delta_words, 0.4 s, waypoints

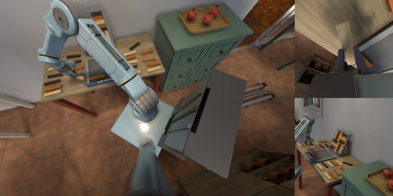R -531 608 403, 0 100 0, 27 0 96, 22. Camera 684, 0 93 37, 100 0 0

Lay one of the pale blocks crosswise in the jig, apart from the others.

R right 24 up 8 away 79 cw 26 close 22
